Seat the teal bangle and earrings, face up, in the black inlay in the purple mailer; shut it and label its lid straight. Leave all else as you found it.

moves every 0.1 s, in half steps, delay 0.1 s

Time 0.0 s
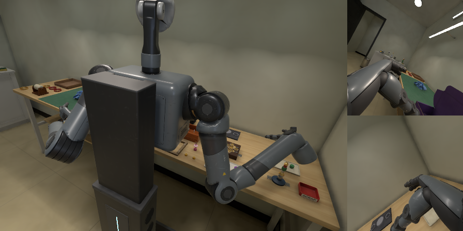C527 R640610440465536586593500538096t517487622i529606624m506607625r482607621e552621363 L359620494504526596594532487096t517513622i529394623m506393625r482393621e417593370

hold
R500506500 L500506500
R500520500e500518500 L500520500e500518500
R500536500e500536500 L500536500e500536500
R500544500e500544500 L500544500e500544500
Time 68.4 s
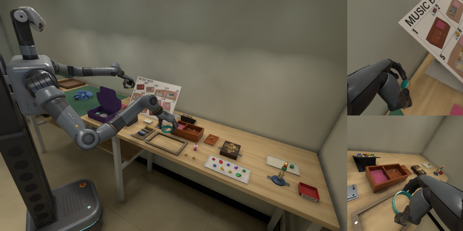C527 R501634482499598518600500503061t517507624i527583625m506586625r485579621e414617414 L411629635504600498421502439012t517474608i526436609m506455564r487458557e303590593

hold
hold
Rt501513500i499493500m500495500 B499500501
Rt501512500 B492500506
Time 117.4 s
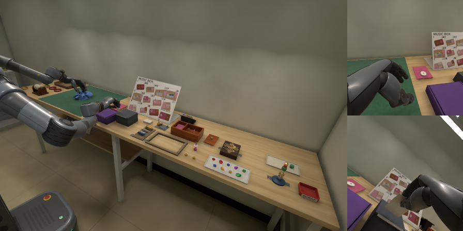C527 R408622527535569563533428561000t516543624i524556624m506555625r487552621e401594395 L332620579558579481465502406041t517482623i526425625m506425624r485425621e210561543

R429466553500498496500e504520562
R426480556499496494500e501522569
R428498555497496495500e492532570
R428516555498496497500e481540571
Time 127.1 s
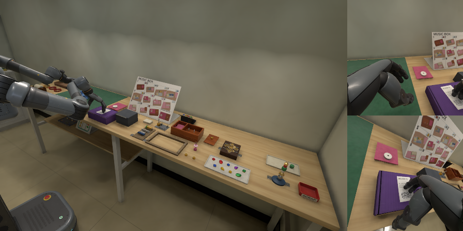C527 R367644546482598488589521541084t517496623i528597625m506597624r483597621e385600455 L332620579558579481465502406041t517482623i526425625m506425624r485425621e210561543

R498500501495500499500
R497494495501498502500
R490492475505498504500i500499500
R482496462505500504500
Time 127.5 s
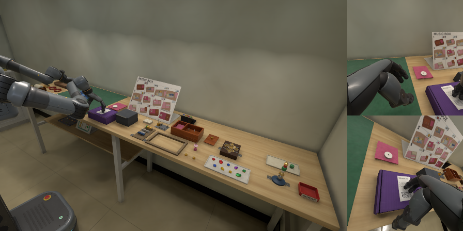C527 R366643544483598488589521541084t517496623i528597625m506597625r483597621e386600454 L332621579558579481465502406041t517482623i526425625m506425624r485425621e210561543

R486506471
R495512491
R498512501495500499500
R499506503491500496500
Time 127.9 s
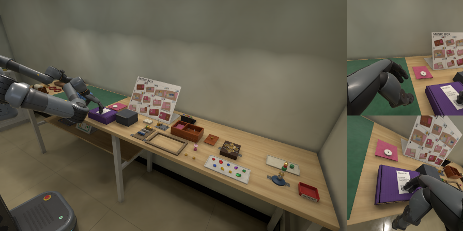C527 R364644540483598488589521541084t517496623i528596625m506597624r483597621e386602452 L332620579558579481465502406041t517482623i526425625m506425624r485425621e210561543

R498500501495500499500
R500494500499500503500i500501500
R502492499502500503500
hold
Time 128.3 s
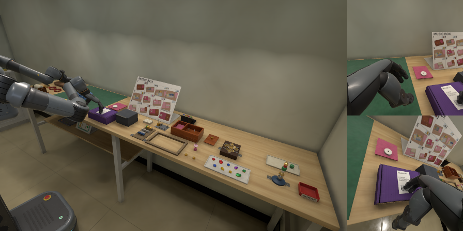C527 R364643541483598487589521540085t517496623i528597625m506597625r483597621e386602453 L332620579558579481465502406041t517482623i526425625m506425624r485425621e210561543

hold
hold
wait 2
R501470497
R506440494503500501500e516482500
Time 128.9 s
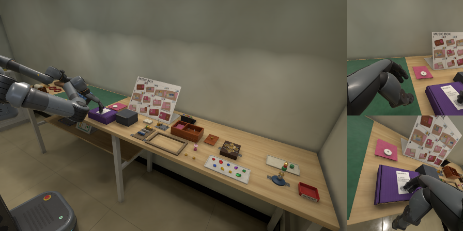C527 R364642540482598487589521540085t517496623i528597625m506597625r483597621e386601453 L332620579558579481465502406041t517482623i526425625m506425624r485425621e210561543

R524438482512504500500e530486476
R544448468521508500500
R560458456529512502500
R568466449532514503500
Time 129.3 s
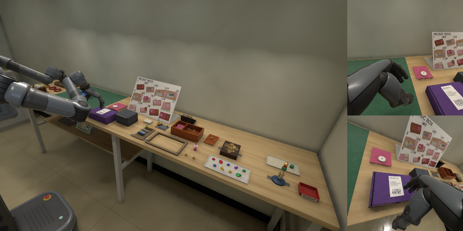C527 R371630536482598499591517539085t517496623i528597625m506597625r483597621e394600442 L332620579558579481465502406041t517482623i526425625m506425624r485425621e210561543

R569468448532514503500
R568468449533514502500e525502395
R568470449532514500500
R563472452531512501500
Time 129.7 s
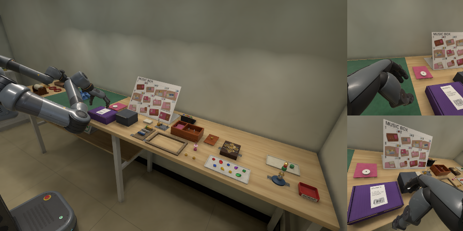C527 R388621525482594529595508531085t517496623i528597625m506597625r483597621e399602419 L332620579558579481465502406041t517482623i526425625m506425624r485425621e210561543

R540482470519508501500
hold
hold
hold
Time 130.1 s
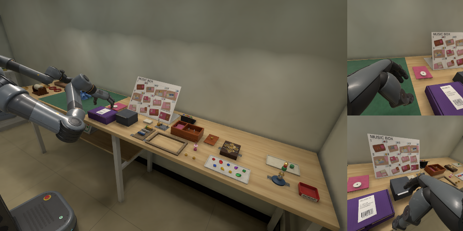C527 R393619521483591537596506529085t517496623i528597625m506597625r483597621e399602411 L332620579558579481465502406041t517482623i526425625m506425624r485425621e210561543

hold
hold
R501500497
hold
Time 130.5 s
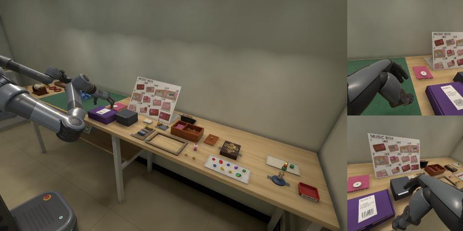C527 R393619521483591537596506529085t517496623i528597625m506597625r483597621e399602411 L332620579558579481465502406041t517482623i526425625m506425624r485425621e210561543

R500502500
hold
hold
hold
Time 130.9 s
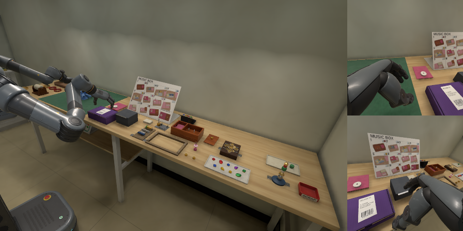C527 R393619521483591537596506529085t517496623i528597625m506597625r483597621e399602411 L332620579558579481465502406041t517482623i526425625m506425624r485425621e210561543

hold
hold
hold
hold
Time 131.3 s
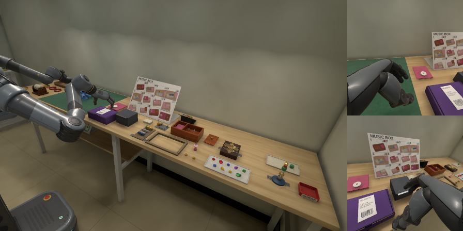C527 R393619521483591537596506529085t517496623i528597625m506597625r483597621e399602411 L332620579558579481465502406041t517482623i526425625m506425624r485425621e210561543

hold
hold
hold
hold
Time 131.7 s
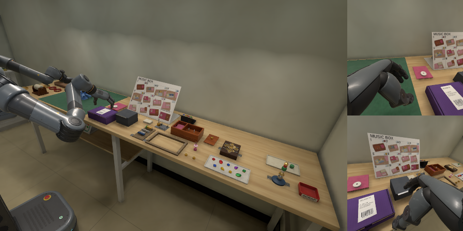C527 R393619521483591537596506529085t517496623i528597625m506597625r483597621e399602411 L332620579558579481465502406041t517482623i526425625m506425624r485425621e210561543

done
